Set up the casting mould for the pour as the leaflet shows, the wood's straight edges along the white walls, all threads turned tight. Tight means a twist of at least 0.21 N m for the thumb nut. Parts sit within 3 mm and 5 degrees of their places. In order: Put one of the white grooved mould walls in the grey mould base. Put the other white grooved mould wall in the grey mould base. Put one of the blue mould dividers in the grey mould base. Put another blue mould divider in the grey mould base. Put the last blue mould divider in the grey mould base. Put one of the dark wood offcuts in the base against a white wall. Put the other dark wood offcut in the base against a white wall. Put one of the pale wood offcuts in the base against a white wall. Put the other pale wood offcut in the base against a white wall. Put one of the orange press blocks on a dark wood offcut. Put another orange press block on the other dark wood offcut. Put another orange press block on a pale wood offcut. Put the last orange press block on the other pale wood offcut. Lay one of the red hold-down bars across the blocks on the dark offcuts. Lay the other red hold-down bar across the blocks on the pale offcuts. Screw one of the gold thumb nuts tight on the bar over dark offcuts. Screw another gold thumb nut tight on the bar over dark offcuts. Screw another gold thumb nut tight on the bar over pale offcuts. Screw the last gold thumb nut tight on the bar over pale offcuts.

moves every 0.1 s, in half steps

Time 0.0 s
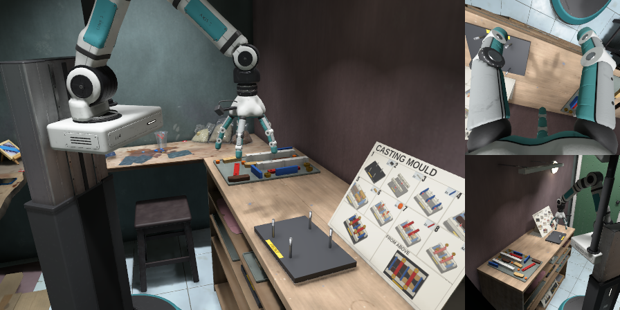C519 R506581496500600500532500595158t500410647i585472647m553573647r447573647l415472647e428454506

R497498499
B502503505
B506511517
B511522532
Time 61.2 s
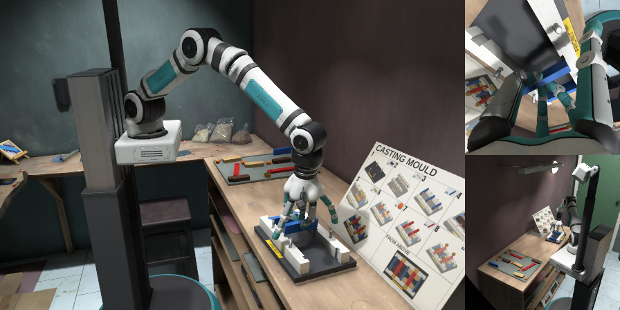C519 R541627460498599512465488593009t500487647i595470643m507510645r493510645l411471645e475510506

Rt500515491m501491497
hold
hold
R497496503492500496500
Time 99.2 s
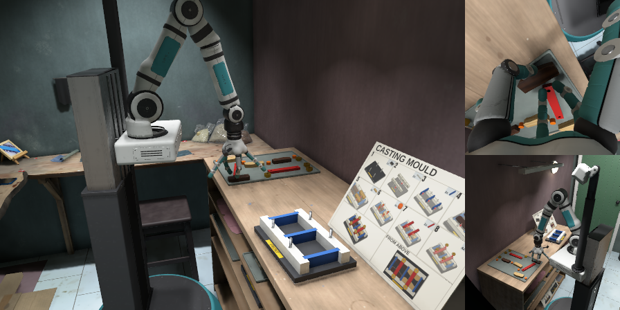C519 R496638582500600500475500597038t500473646i613463629m516522647r484522647l388463629e458482568

R499502498
R500508500500502500500
R500516500
R497522499
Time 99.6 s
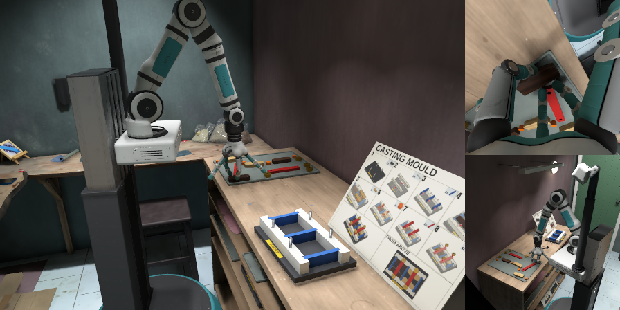C519 R496641582500600499476500597038t500473646i613463629m516522647r484522647l388463629e460483568

R499516498
hold
hold
Rt500501500m499499500r500499500
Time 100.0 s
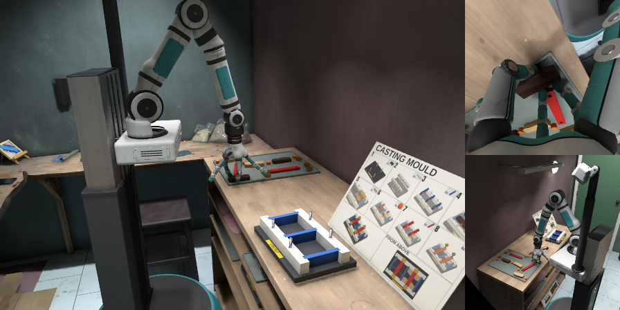C519 R496643582500600500476500597038t500473646i613463629m516522647r485521646l388463629e462485569

Rt500504500m497496500r502496500
hold
Rt500499500m497496500r499500500
Rt500503499i499500501m499498499r501498499l501500501
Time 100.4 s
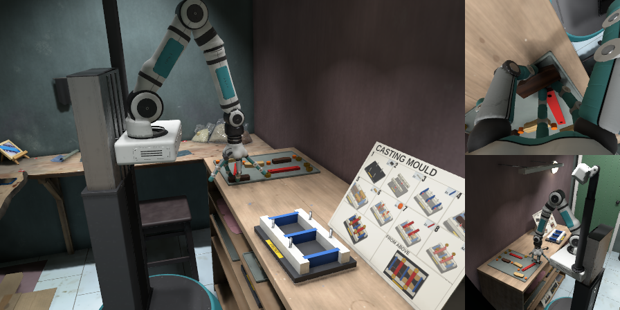C519 R496642582500600500476500597035t500473647i613463629m514520647r486520647l388463629e462485569

Rt500506497i496501504m498496497r502496497l505502504
Ri494502505r503497498l506502505
Ri494502505r503496499l506502505
Ri494502505r502496499l506502505
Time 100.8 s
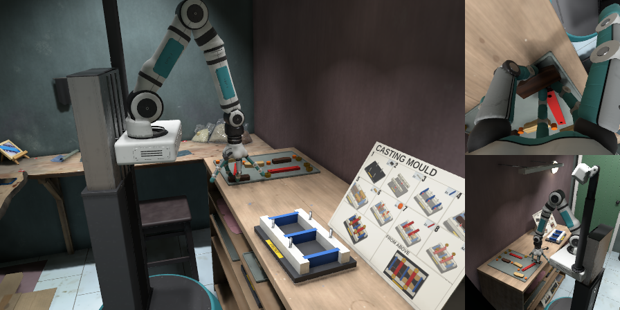C519 R496643582500600500476500597033t500474646i607465634m514520646r486520646l394465635e462485569

Ri494502505l506502505
Ri494502504l506502504
R499494496i494502504r501496498l505501503
R500470489
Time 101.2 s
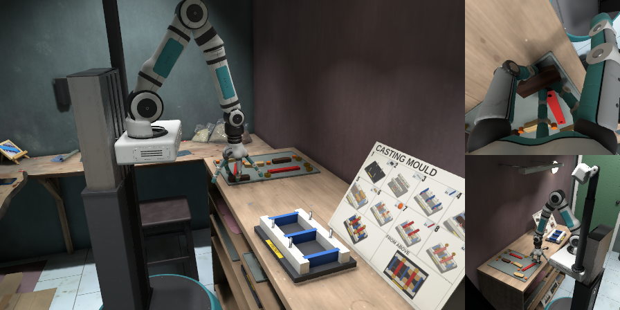C519 R496641582500600500475500597033t500474646i600467639m514519646r486519646l401468640e462484569

R506444476502502499500i495502503l504501502
R520436444502514499500
R532440410500526500500
R540450392498534501500
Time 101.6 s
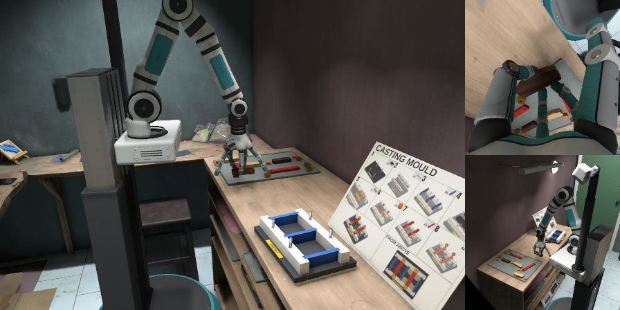C519 R501628567500600501489499599033t500474646i596469642m514519646r486519646l404468641e452478559

R544462386498542501500
R546472384498548501500m499496499r501496499l501501501
R545476382498550501500
R545482382498552501500
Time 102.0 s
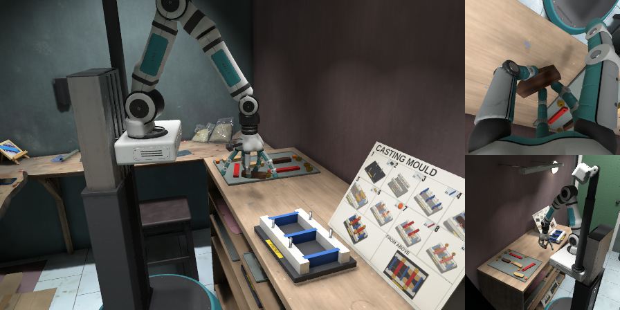C519 R511622542500600501525499597033t500474646i595469642m514520646r486519647l405469642e451477549

R546486379497556499500
R546488379497558499500
R546492379498556501500
R546496379498556501500
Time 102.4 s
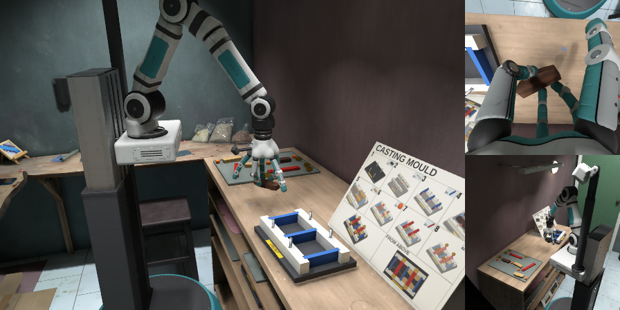C519 R521620516499600501563500578033t500474646i595469642m514520647r486519647l405469642e456481539

R545498382497554499500m500495498r501495498
R545502382497550499500
R545506382498548501500
R543514387500544500500
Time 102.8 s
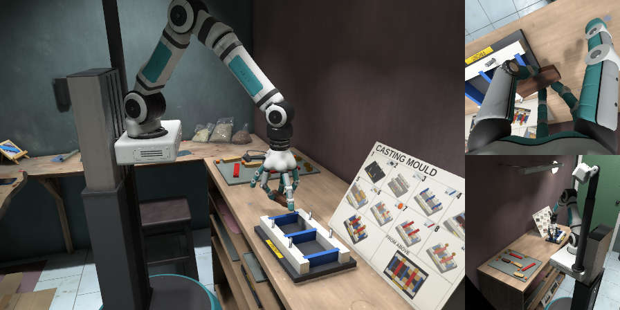C519 R529621493499600500585500552033t500474646i595469642m514519646r486519646l405469642e464488527

R538520397499538498500
R528530424497526499500
R517534453497514499500
R506522481
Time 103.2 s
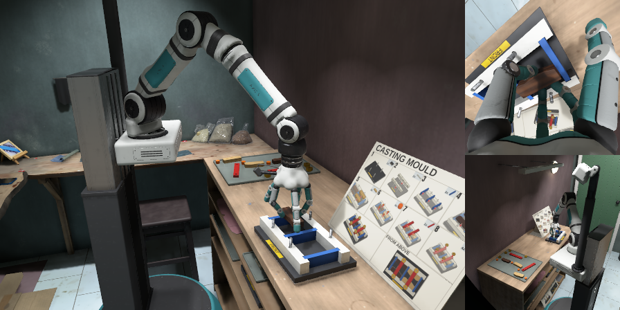C519 R536628475499600501594500533033t500474646i595469642m514519646r486519646l405469642e471498517

hold
hold
R499498503
hold
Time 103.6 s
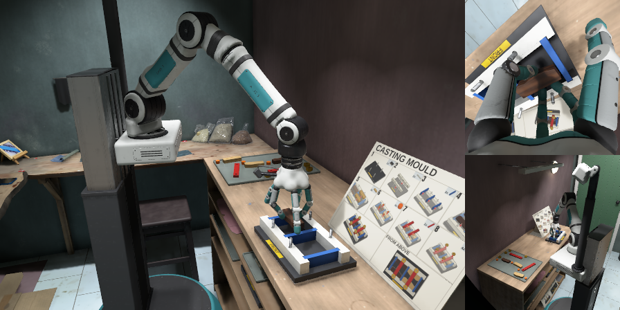C519 R536628475500600500594500533033t500474646i595469642m514519646r486519646l405469642e472499517

Rt500506498m500496499r500496499
hold
R497498503
hold
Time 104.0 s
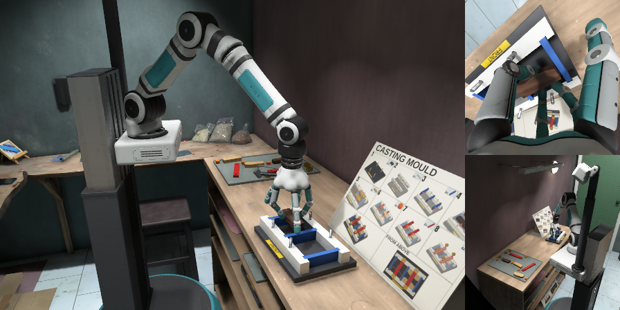C519 R536628475500600500594500533033t500474647i595469642m514519646r486519647l405469642e472499517

hold
hold
R500498500
R501502497
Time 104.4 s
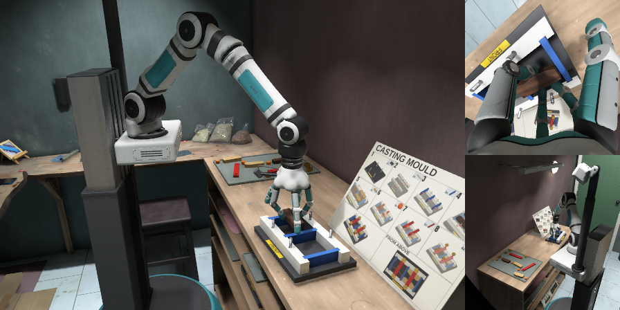C519 R536628475500600500594500533033t500474647i595469642m514519646r486519647l405469642e472499517

R499512498
R498520501
R498524501
R498526501
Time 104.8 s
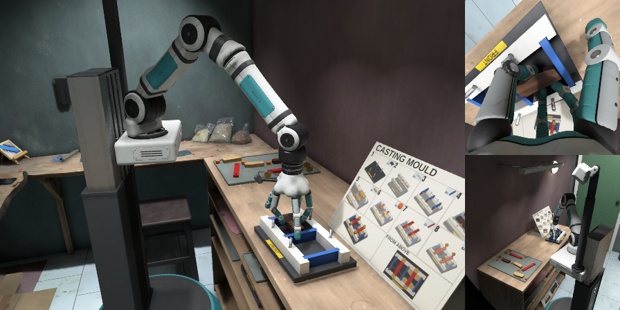C519 R536634475500600500594500533033t500474647i595469642m514519646r486519647l405469642e473501516

R498526501
R498522501
R498512501
hold
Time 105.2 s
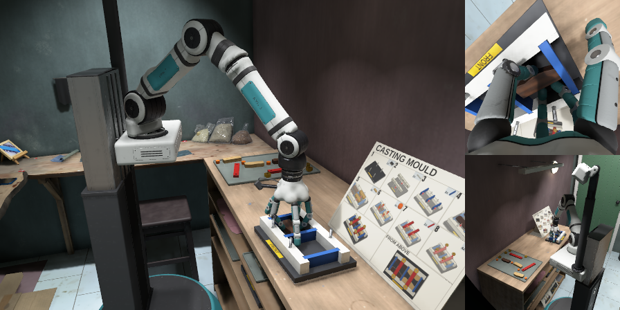C519 R536638475500600500594500533033t500474647i595469642m514519646r486519647l405469642e475504514

hold
hold
hold
Rt500503499m500498500r500498500
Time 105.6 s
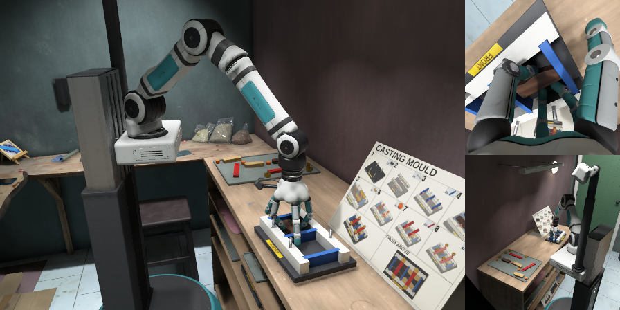C519 R536638475500600500594500533033t500474647i595469642m514519646r486519647l405469642e475504515

Rt500499500m500499500r500499500
Rm500501500r500501500
Rm501501500r499501500
Rt500500499
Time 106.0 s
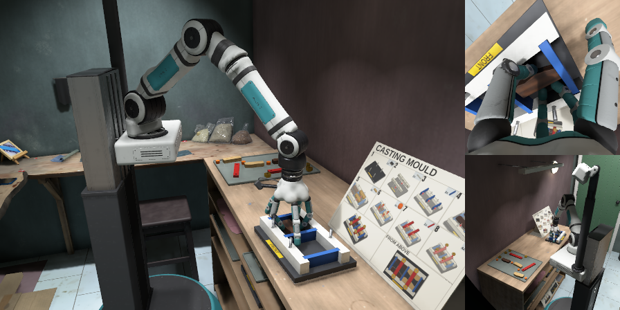C519 R536638475500600500594500533036t500472647i595469642m515520647r486520647l405469642e475504515

Rt500499500m502501500r498501500
Rt500497500m502502500r498502500
Rt500498500r498503499
Rt500499500
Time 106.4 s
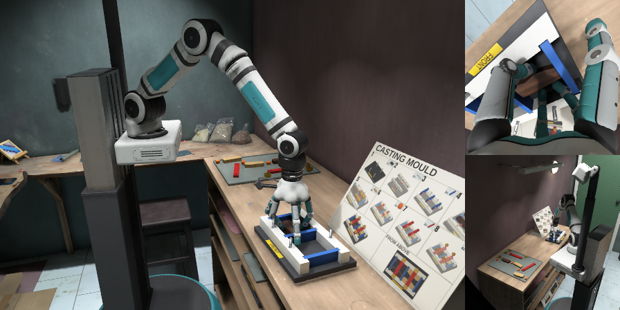C519 R536638475500600500594500533040t500470647i595469642m516522647r484521646l405469642e475504515

Rt500501500
Rm501501500r498503501
hold
R498490501
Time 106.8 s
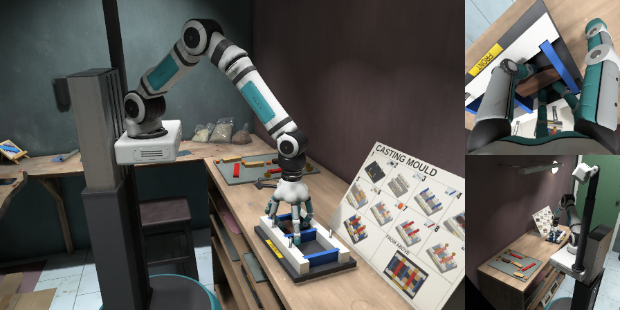C519 R536638475500600500594500533040t500471647i595469642m516522647r484521646l405469642e475504515

R498478501r499503501
R497476499499500503500t500504500i517494487m498497500r502499501l482494487
R495488498498500507500t500507500m495494500r504495500
R495496493497500510500t500510500m494491500r506492500
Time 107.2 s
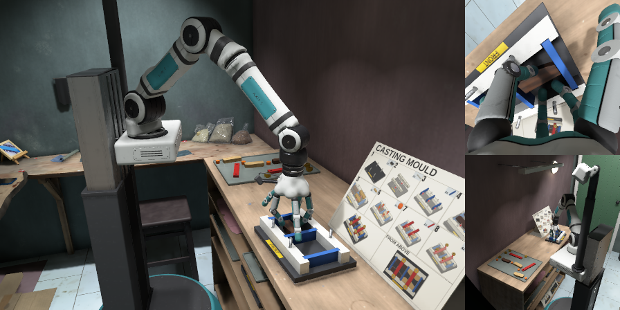C519 R536634474498600499594502533036t500475647i607465634m515520647r484522647l392465633e474502515

R495498491497500510500t500511500m493491500r507490500
R494498494497500510500t500505500m496495500r503495500
R494498494495500510500t500505499m497496499r504495499
R494498494495500510500t500503498m498497498r502497498
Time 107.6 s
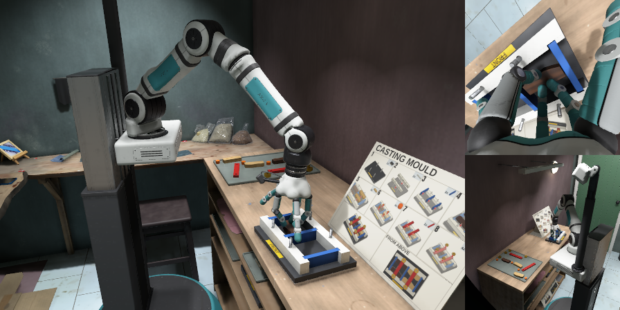C519 R535634472490599497594511533017t500484647i612463629m509513647r490514647l387464630e476504515

R495498493497500510500t500509496i499501502m495493496r505493496l502500502
R495498493497500510500t500499500i501500500m500499500r501500500l500500499
R494498494494500508500t500503498i498501502m498497498r503497498l501500501
R494500496496500506500t500508495i496501504m495493495r505493495l504501503
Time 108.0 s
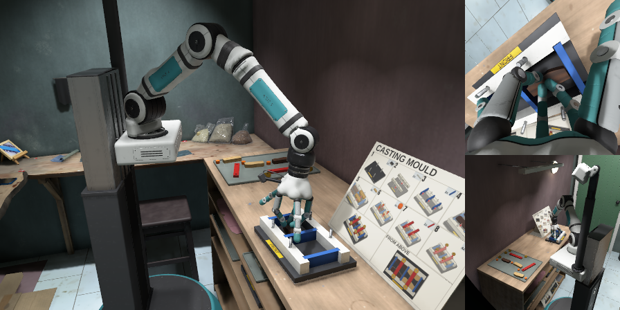C519 R534634471483598494593518533009t500488645i612463630m507509645r492510645l389464630e478506515

R497508497t500513493i494502505m493491493r507490493l506502505
R498510501501500502500t500509495i494502505l506502505
Rt500503498i494502505m495497497r504497497l506502505
R498498501t500491505i506498495m502506503r498506503l494498495
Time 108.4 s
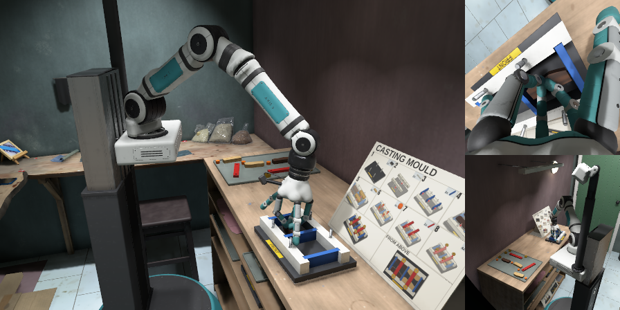C519 R534636471481598494592520532000t500494641i605466636m506505643r493506643l395466636e479508515

Rm502506504r498506504
hold
Rm501505503
Rr499503503
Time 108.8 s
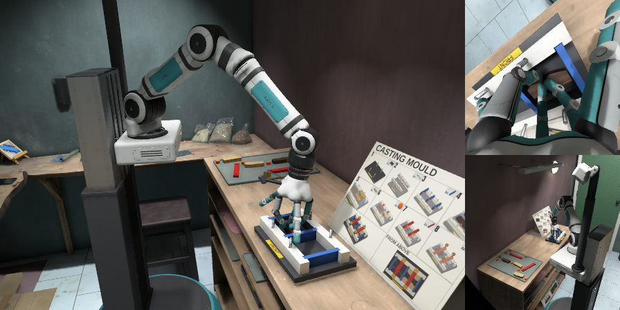C519 R534635470481598494592520532009t500486646i612463630m507508645r493509645l388463630e479508515

Rm502505503r498504503
R503502503m502506503
R511502507r498505503
R515502507501500497500m502506503
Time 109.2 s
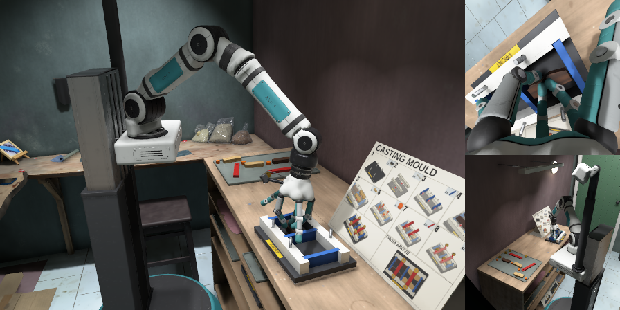C519 R535635471481598494593520532010t500486646i613463629m507509646r493509646l388463630e479508515

R515504507502500493500m503507503r498506503
R515504507504500486500r497506503
R515504507506500481500
R515504507508500480500m503507503r497506503
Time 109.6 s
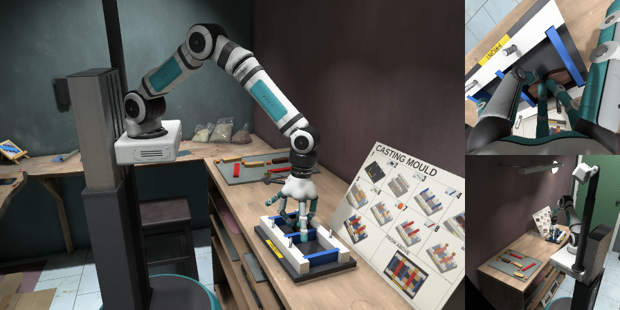C519 R540635472492600497594508533011t500486646i613463629m508511646r493511646l388463630e478507515

R513504508508500482500
R511504507506500487500r497505502
Rr497505502
hold
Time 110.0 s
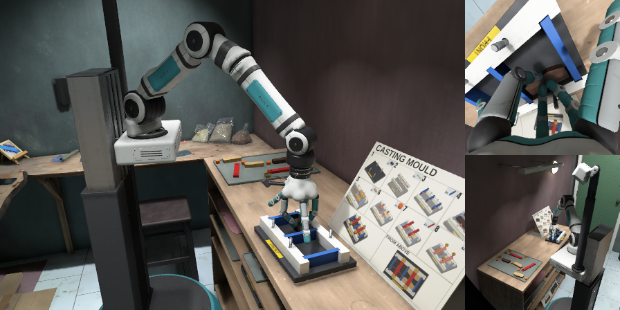C519 R542635473500600500594500533013t500486646i613463629m508512647r492511646l388463630e477506514

hold
R498474511
R494448525t500498500m504507502r495507502
R482446564499504498500t500494501m504505500r496505500
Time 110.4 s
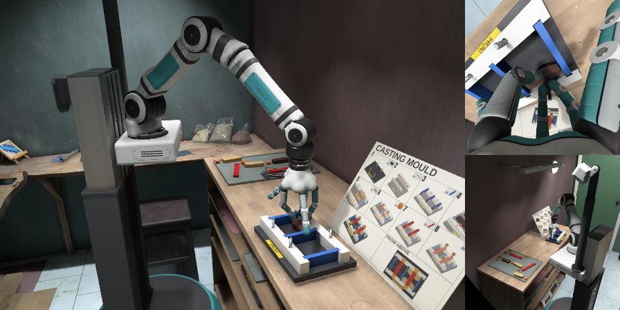C519 R542630476500600500594500533020t500485646i613463629m510516649r489516648l388463630e475502517

R473462603500510500500t500491500m504504498r496504498
R472476625500518500500t500490500m505504498r496505498
R476486630500526500500t500491500m504505499r496505499
R482492629502532499500
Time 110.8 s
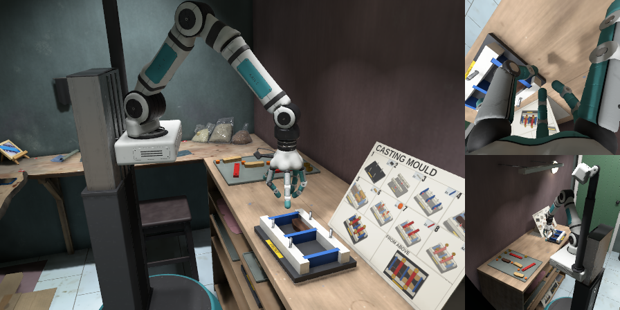C519 R536624504501600499599500517038t500473647i613463629m516522646r484522646l388463630e469491530

R487494630503536501500
R491496630503540501500m501501500
R495498629502542499500
R497500628502542499500
